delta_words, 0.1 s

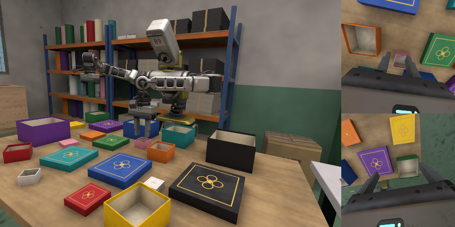R -478 102 1019, 0 100 0, -88 0 48, 110. L -108 221 677, 0 100 -1, -88 1 47, 41. Base. Camera 1097, 1 19 98, 100 -5 0

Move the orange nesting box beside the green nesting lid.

R right 0 L right 30 up 10 near 21 ccw 2 B500500500
